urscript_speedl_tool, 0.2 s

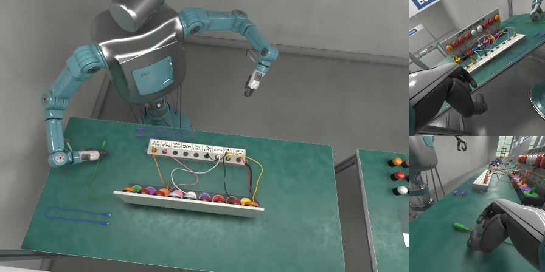R -514 1273 492, 12 80 59, 98 -1 -19, 10, tips 17 29 106, 18 65 108, 6 44 74. L 254 1104 768, -26 96 5, 18 0 98, 10, tips 18 -29 106, 18 -64 107, 7 -44 75. Base. Camera 1293, 3 91 41, 100 -3 0

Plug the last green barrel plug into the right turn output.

speedl(in_tool([0.004, 0.000, 0.075, -0.01, 0.00, 0.01]), a=5) # right
rq_move(230) # right
set_thumb([0.000, 0.000, 0.000]) # right
set_index([0.000, 0.000, 0.000]) # right
set_middle([0.000, 0.000, 0.000]) # right
speedl(in_tool([0.000, 0.000, 0.000, 0.00, 0.00, 0.00]), a=5) # left
rq_move(229) # left
set_thumb([0.000, 0.000, 0.000]) # left
set_index([0.000, 0.000, 0.000]) # left
set_middle([0.000, 0.000, 0.000]) # left
set_base([0.000, 0.000, 0.00])
